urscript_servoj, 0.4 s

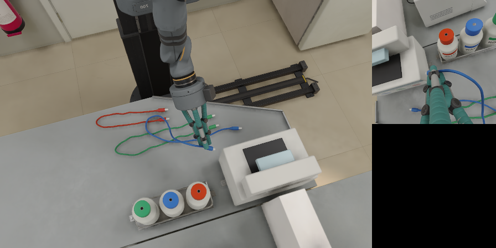R joints -42 66 51 141 -9 -63 -8, 590 37 205, 69 8 -72, 33 -92 21, 11. Torso joints 973. Base. Camera 840 -96 1023, -37 11 -92, 30 95 -1
servoj([-0.7387, 1.1592, 0.8923, 2.4566, -0.1574, -1.1067, -0.1348])
rq_move(233)
set_torso([0.973])
set_base([0.000, 0.000, 0.0000])

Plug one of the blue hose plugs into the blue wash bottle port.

servoj([-0.8002, 1.1636, 0.8144, 2.2838, 0.0143, -0.8485, -0.6013])
rq_move(255)
set_torso([0.972])
set_base([0.000, 0.000, -0.0002])
